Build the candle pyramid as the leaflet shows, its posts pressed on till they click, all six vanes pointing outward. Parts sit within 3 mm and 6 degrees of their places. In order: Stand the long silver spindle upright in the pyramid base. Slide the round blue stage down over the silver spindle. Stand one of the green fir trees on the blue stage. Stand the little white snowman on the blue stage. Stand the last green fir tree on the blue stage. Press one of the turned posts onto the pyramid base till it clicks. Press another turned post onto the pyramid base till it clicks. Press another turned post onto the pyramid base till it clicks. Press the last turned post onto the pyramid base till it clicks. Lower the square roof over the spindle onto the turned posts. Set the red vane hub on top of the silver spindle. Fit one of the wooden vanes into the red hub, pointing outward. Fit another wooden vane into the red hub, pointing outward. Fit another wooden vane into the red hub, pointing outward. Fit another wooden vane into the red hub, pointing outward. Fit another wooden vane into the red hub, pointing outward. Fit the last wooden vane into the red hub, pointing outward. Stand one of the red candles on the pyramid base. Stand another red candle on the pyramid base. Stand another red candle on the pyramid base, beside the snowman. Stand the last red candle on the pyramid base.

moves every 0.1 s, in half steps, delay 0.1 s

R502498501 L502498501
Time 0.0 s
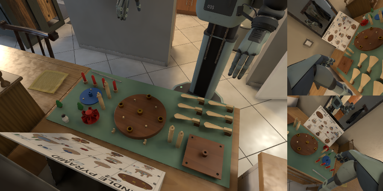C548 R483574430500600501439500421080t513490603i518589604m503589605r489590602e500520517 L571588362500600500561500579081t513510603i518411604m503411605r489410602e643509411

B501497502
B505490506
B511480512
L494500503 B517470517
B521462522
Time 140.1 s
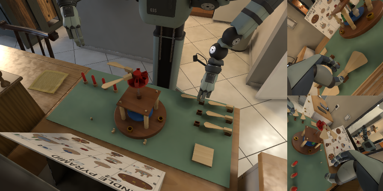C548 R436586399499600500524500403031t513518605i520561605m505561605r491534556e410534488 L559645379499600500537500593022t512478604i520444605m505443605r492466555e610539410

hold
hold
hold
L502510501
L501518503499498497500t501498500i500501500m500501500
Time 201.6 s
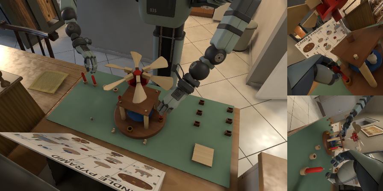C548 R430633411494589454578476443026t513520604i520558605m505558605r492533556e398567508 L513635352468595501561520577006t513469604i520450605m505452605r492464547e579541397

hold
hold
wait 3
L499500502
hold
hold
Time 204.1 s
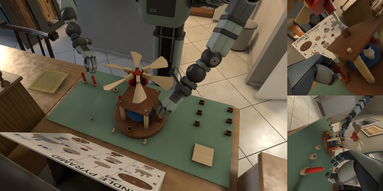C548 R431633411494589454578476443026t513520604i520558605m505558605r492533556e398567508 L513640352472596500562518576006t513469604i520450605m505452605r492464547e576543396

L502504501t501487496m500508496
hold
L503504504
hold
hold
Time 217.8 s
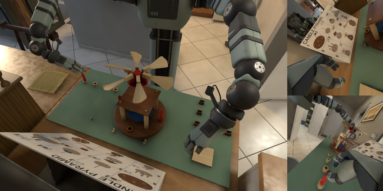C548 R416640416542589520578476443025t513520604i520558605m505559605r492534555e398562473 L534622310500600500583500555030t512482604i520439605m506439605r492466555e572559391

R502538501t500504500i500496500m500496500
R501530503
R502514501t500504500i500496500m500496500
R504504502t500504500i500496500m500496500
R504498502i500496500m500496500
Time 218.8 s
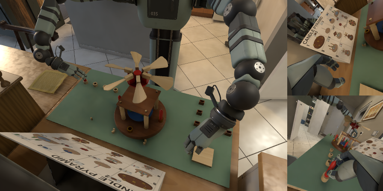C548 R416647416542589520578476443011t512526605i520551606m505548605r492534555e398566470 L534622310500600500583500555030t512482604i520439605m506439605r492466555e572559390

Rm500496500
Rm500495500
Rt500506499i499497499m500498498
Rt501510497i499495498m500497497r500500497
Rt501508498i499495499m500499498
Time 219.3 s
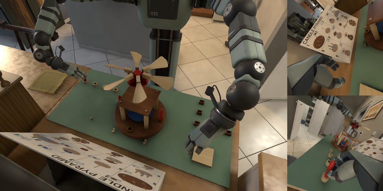C548 R416647415542589520578476443008t513527604i520550605m505544605r492534555e398566470 L534622310500600500583500555030t512482604i520439605m506439605r492466555e572559390

R503494504t501508498i499495499m500497499
R504476502t501509498i499494499m500496499r500500498
R504454500t501510497i499494498m500496498r500500498
R517438486501502503500t502511497i499493497r500500498
R531436467501504503500t503511496i499492497m500498499r500500498
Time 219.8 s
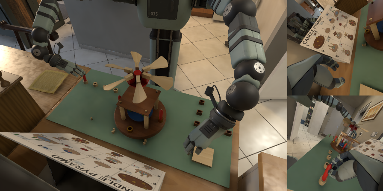C548 R417639414541589520578477442000t512533603i519546604m505541603r492534551e398561473 L534622310500600500583500555030t512482604i520439605m506439605r492466555e572559391

R549458442501506503500t502507498i500497499r500500498
R564484419499508502500t501505498r500501498
R489504517500498500500t501506498i500498500m500497499
Rt501508497i499497499m499496498r500501499
Rt501508497i499496499r500501499
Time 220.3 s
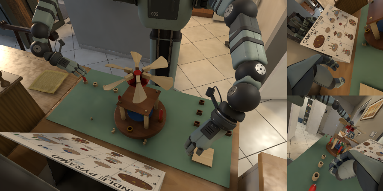C548 R420634409540589519578478441000t514536602i519544604m505541603r492535548e398559472 L534623310500600500583500555030t512482604i520439605m506439605r492466555e572559390

R501496507t501508497m499496498r500501499
R504498502500500500500r500501499
R503498499t499492502i501506501m501510502r500498508
Rt499489502i501510501m501514502
R501496503t499486503i501510501m501512502
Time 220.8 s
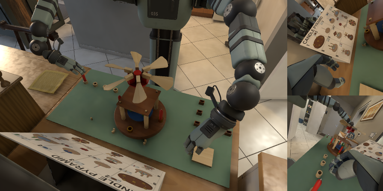C548 R420634410541589519578477441003t513532603i520548605m505547604r492534553e398559472 L534623310500600500583500555030t512482604i520439605m506439605r492466555e572559390

R503494504t500488501i500510500m501512501
R503494504i500507500
Rt500496500m500505500
R502496501
hold
hold
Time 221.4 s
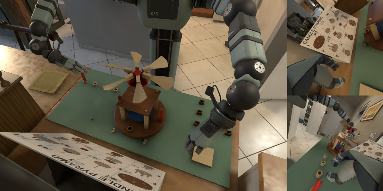C548 R420633410541589519578477441026t513520604i520559605m505559605r492534556e398559472 L534622310500600500583500555030t512482604i520439605m506439605r492466555e572559391

hold
R497492510500510500500
R491488520500520500500
R485488528498528499500
R484488530498530499500
R489500524501522498500
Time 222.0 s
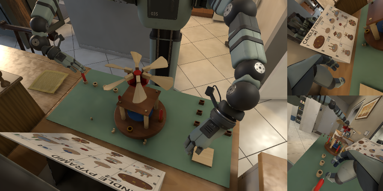C548 R417631414544589512567477429026t513520605i520559605m505559605r492534556e396563486 L534622310500600500583500555030t512482604i520439605m506439605r492466555e572559391

R495510513501510498500
R500508504500504500500
R502502501
hold
hold
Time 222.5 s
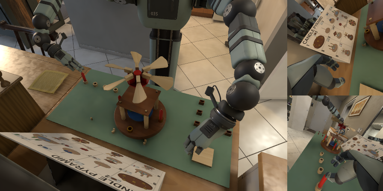C548 R416633415545589508561476424026t513520605i520559605m505559605r492534556e396565489 L534623310500600500583500555030t512482604i520439605m506439605r492466555e572559390

hold
hold
R504516502
R503534504
R502544505
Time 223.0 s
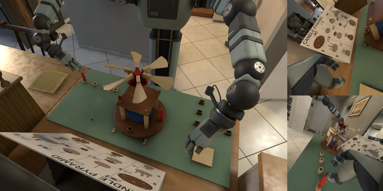C548 R416636416545589508561476424026t513520605i520559605m505559605r492534556e396565488 L534622310500600500583500555030t512482604i520439605m506439605r492466555e572559390

R503544504500500500500t500502500i500499500m500499500
R501538503t500506500i500496500m500495500
R501530503
R504516502t500505500i500496500m500495500
Rt500504500i500496500m500495500
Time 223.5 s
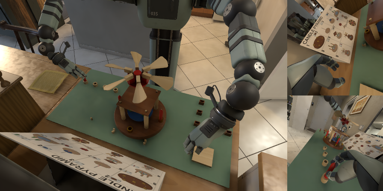C548 R416646416545589509561476424017t513525605i520555605m505554605r492534556e396567483 L534622310500600500583500555030t512482604i520439605m506439605r492466555e572559390

Rt500504500i500496500m500495500
R501496503t500504500i500496500m500495500
Rt500499500i500496500m500495500
Rt500501500i500499500m500499500
Rt500508497i499498499m500498498r500500499
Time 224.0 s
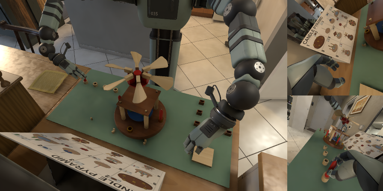C548 R416647416545589509561476424010t513526605i520550605m505548606r492534556e396567484 L534622310500600500583500555030t512482604i520439605m506439605r492466555e572559391

Rt501515495i499497498m500496497r500500497
R503494504t502518494i499494498m499493497
R504474502t501515495m499493497
R505450498r500500498
R517438484m500492496r500500498
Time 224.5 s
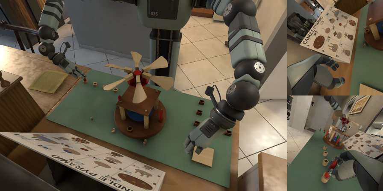C548 R416643416545589508561476424007t513530604i520550605m505549605r492534553e396566486 L534622310500600500583500555030t512482604i520439605m506439605r492466555e572559390

R532442465r500500498
R550462436501500503500
R566486415r500500498
R573496407501500503500e514494415
R573498407498500504500
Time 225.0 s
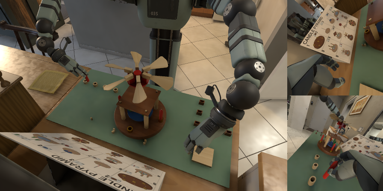C548 R428633400544590509561478424006t513530604i520550605m505549605r492534550e398561473 L534623310500600500583500555030t512482604i520439605m506439605r492466555e572560390

R573496407i498494498r500501498
R573494407498500504500
R573496407
R571498406
R566498404498502504500r500501499
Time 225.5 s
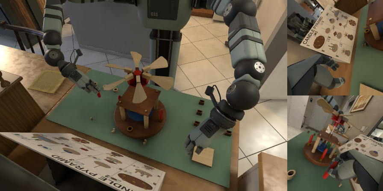C548 R447633373541591509563479425006t513530604i520550605m505549605r492535548e408562448 L534622310500600500583500555030t512482604i520439605m506439605r492466555e572559391

R561498399
R554498395498500504500
R549500397498500504500
R559500407498502504500
R572500425
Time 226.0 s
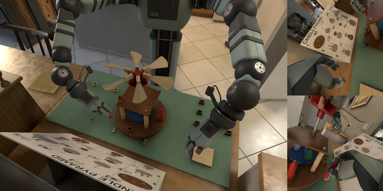C548 R463633344539592508563480425006t513530604i519550605m505549605r492536547e430571425 L534623310500600500583500555030t512482604i520439605m506439605r492466555e572559391

R582498467498500504500
R581500510498500504500
R550510525
R522520519t499513495r500501500
R505516507
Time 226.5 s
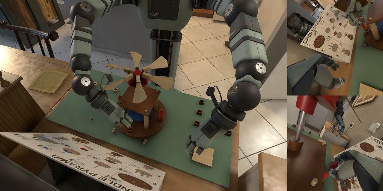C548 R481635340537593507563481425006t513530604i519549605m505549605r492536547e437571421 L534622310500600500583500555030t512482604i520439605m506439605r492466555e573559391

R501506503
hold
hold
hold
hold
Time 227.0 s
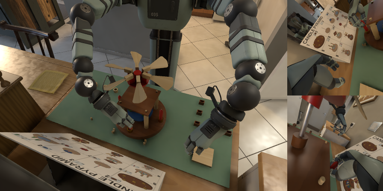C548 R481637340537593507563481425006t513530604i519549605m505549605r492537547e437571421 L534623310500600500583500555030t512482604i520439605m506439605r492466555e572559391

hold
hold
hold
R499498506
hold
hold
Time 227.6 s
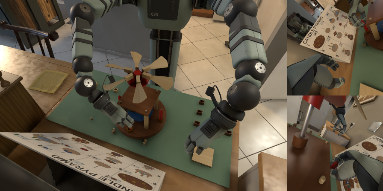C548 R481637340537593507563481425006t513530604i519549605m505549605r492537547e437571421 L534623310500600500583500555030t512482604i520439605m506439605r492466555e572559391

hold
R500498504499500502500
R500498504497500501500
R497498505495500502500
R496498507493500501500
R496498507
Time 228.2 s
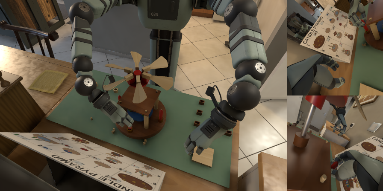C548 R480637340536593505563479426006t513530604i519549605m505549605r492537547e435570422 L534623310500600500583500555030t512482604i520439605m506439605r492466555e572559391

R497502505497500501500
R500506504
R501508503
R499510502
R500514504
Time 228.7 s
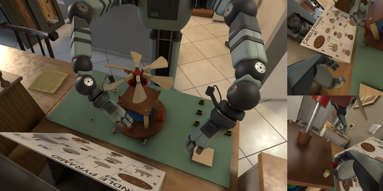C548 R480638340536593503564478426006t513530604i519549605m505549605r492537547e435571422 L534622310500600500583500555030t512482604i520439605m506439605r492466555e572559391

R499498502500500500500t498512496
R498498504
hold
hold
hold
